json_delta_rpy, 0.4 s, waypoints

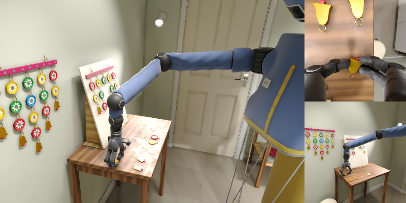R 862 -128 4, 0 1 -100, 45 90 0, 23, tips 0 -25 158, 15 19 159, -15 22 160. Base. Camera 771 805 720, -9 -93 -35, -100 7 6

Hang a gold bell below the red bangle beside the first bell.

{"arm": {"position": {"x": -0.1, "y": 0.0, "z": 0.1}, "rotation": {"roll": -0.1, "pitch": -0.1, "yaw": 0.8}, "grip": 0.04, "thumb": {"thumb_x": 0.0, "thumb_y": 9.6, "thumb_z": -3.7}, "index": {"index_x": 0.0, "index_y": -7.3, "index_z": -2.9}, "middle": {"middle_x": 0.0, "middle_y": -7.9, "middle_z": -2.8}}, "base": {"forward": -0.1, "left": 0.8, "turn_left": 0.0}}
